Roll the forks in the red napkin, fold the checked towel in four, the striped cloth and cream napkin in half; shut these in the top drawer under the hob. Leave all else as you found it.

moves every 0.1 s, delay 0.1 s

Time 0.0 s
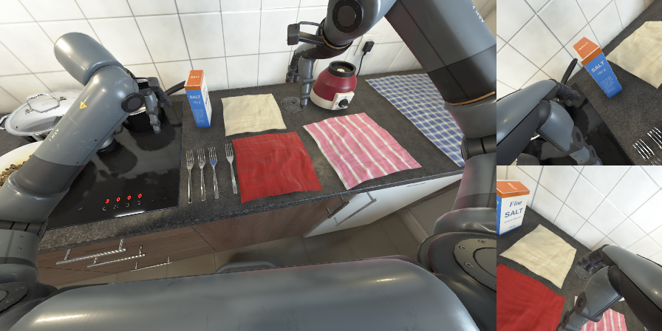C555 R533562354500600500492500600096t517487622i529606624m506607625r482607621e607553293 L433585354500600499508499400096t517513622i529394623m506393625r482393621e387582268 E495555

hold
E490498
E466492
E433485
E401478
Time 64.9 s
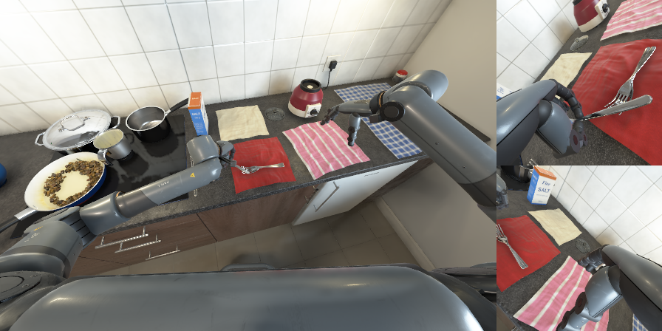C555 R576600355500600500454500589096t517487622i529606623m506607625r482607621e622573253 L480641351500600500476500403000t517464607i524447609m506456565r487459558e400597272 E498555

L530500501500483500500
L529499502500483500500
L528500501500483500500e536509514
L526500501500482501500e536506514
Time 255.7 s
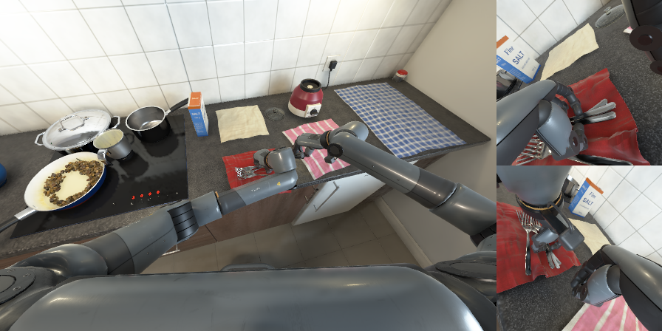C555 R553636357494600507426491567000t516543623i524553625m506552625r487551621e618579262 L518656354500600501549501413004t517468607i525439608m506455568r487458560e455607281 E498555

hold
hold
hold
hold
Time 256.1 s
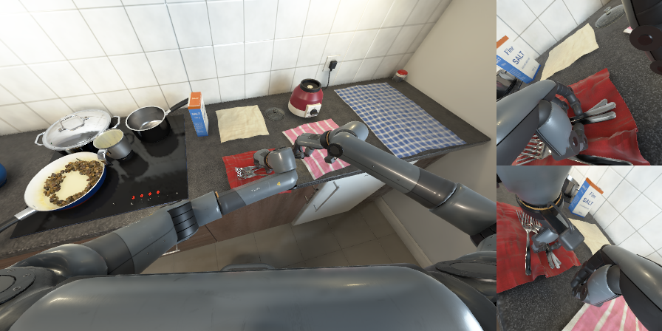C555 R553636357494600507426491567000t516543623i524553625m506552625r487551621e618579262 L518656354500600501549501413004t517468607i525439608m506455568r487458560e455607281 E498555

hold
hold
hold
hold
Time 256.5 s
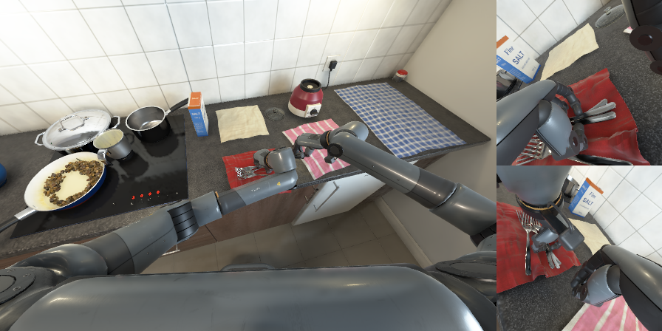C555 R553636357494600507426491567000t516543623i524553625m506552625r487551621e618579262 L518656354500600501549501413004t517468607i525439608m506455568r487458560e455607281 E498555

hold
Lm500500499
hold
Lm500501500
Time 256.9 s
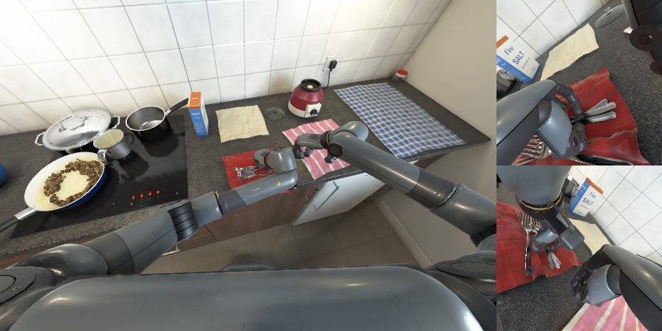C555 R553636357494600507426491567000t516543623i524553625m506552625r487551621e618579262 L518656354500600501549501413004t517468607i525439608m506455567r487458560e455607281 E498555

hold
hold
hold
hold
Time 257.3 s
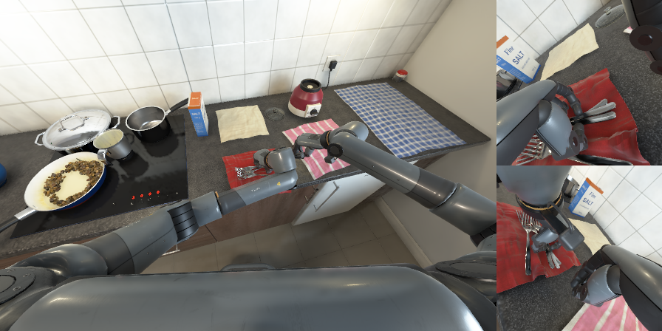C555 R553636357494600507426491567000t516543623i524553625m506552625r487551621e618579262 L518656354500600501549501413004t517468607i525439608m506456568r487458560e455607281 E498555

hold
hold
hold
hold
